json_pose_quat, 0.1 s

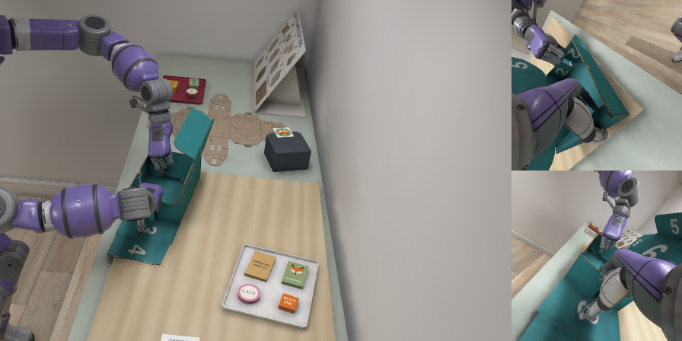R 579 -120 52, 3 28 -96, 10 95 28, 30, tips 19 -1 125, 22 46 63, 5 40 64, -12 36 63. L 592 98 59, 27 28 -92, 3 95 30, 26, tips 14 -17 124, 15 -73 125, 6 -43 70, -10 -41 62. Base. Camera 794 -1257 1038, 4 81 -58, 99 3 10
{"right": {"position": [0.579, -0.120, 0.052], "rotation": [0.010, 0.052, 0.989, 0.141], "gripper": 0.030, "thumb": [0.019, -0.001, 0.125], "index": [0.022, 0.046, 0.063], "middle": [0.005, 0.040, 0.064], "ring": [-0.012, 0.036, 0.063]}, "left": {"position": [0.592, 0.098, 0.059], "rotation": [0.131, 0.036, 0.980, 0.147], "gripper": 0.026, "thumb": [0.014, -0.017, 0.124], "index": [0.015, -0.073, 0.125], "middle": [0.006, -0.043, 0.070], "ring": [-0.010, -0.041, 0.062]}, "base": [0.000, 0.000, 0.000]}

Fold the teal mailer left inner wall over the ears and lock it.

{"right": {"position": [0.577, -0.120, 0.039], "rotation": [0.000, 0.053, 0.990, 0.134], "gripper": 0.028, "thumb": [0.019, -0.002, 0.125], "index": [0.023, 0.043, 0.066], "middle": [0.004, 0.040, 0.064], "ring": [-0.009, 0.040, 0.062]}, "left": {"position": [0.592, 0.097, 0.055], "rotation": [0.130, 0.038, 0.979, 0.149], "gripper": 0.004, "thumb": [0.016, -0.034, 0.121], "index": [0.017, -0.061, 0.123], "middle": [0.006, -0.044, 0.067], "ring": [-0.010, -0.041, 0.059]}}
